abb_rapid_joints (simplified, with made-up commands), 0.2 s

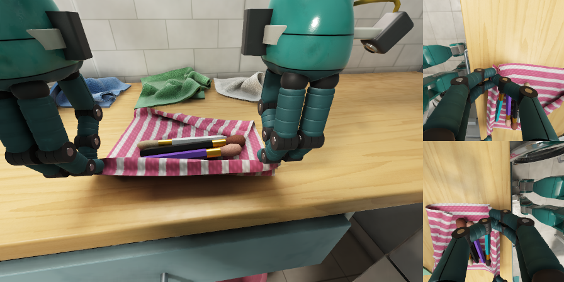R joints 78 54 -67 123 86 -90 -88, 343 -119 931, -3 0 -100, -99 12 3, 0, tips 0 1 141, 12 0 143, -12 2 144. L joints 106 50 -100 116 -81 66 76, 368 90 929, -3 0 -100, 99 -11 -3, 0, tips 0 5 143, 12 -4 145, -12 -4 145. Torso joints 485. Base. Head -11 35. Camera 195 -17 1059, 80 -16 -57, -19 -98 0
T_ROB_R: MoveAbsJ [78.4,53.7,-67.4,123.4,86.4,-90.5,-88.0], v10, fine, tool0;
T_ROB_R: g_MoveTo 0.0;
T_ROB_R: Set_thumb [0.0,0.7,141.3];
T_ROB_R: Set_index [11.5,0.3,143.4];
T_ROB_R: Set_middle [-11.5,2.0,144.1];
T_ROB_L: MoveAbsJ [106.3,50.3,-99.6,116.0,-81.3,65.8,76.3], v10, fine, tool0;
T_ROB_L: g_MoveTo 0.0;
T_ROB_L: Set_thumb [0.0,4.7,143.4];
T_ROB_L: Set_index [11.5,-4.4,145.0];
T_ROB_L: Set_middle [-11.5,-4.0,145.0];
Set_torso [485.0];
Set_base [0.0,0.0,0.0];
Set_head [-11.0,34.9];

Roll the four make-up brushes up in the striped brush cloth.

T_ROB_R: MoveAbsJ [79.1,53.8,-66.9,122.4,87.3,-90.9,-88.9], v50, fine, tool0;
T_ROB_R: Set_thumb [0.0,16.0,131.6];
T_ROB_R: Set_index [11.5,-11.7,136.9];
T_ROB_R: Set_middle [-11.5,-12.1,136.7];
T_ROB_L: MoveAbsJ [106.7,50.6,-99.2,115.3,-80.4,66.4,75.2], v40, fine, tool0;
T_ROB_L: Set_thumb [0.0,-15.5,131.0];
T_ROB_L: Set_index [11.5,12.0,136.5];
T_ROB_L: Set_middle [-11.5,12.3,136.5];
Set_base [-0.1,-0.2,0.0];
